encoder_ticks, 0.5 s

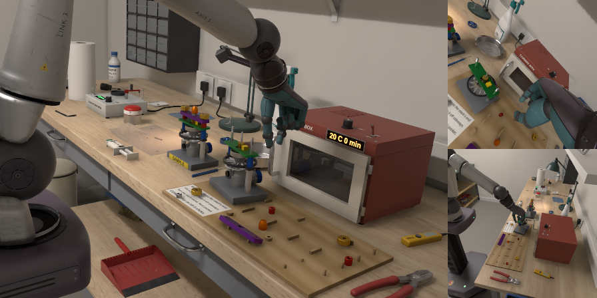R joints 10 15 2 101 24 31 -38, 570 -14 176, -1 0 -100, 97 23 -1, 11, tips 15 28 125, 15 66 126, 6 44 74, -9 40 66, -21 39 59. Torso joints 666. Base. Camera -97 -702 456, 58 75 -31, 80 -59 7
2157,2223,2071,3194,2316,2406,1617,11,15,28,125,15,66,126,6,44,74,-9,40,66,-21,39,59,666,0,0,2048

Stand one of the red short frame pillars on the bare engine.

2314,2358,2196,3244,2508,2292,1275,11,15,28,125,15,66,126,6,43,73,-10,40,66,-22,39,60,666,0,0,2048
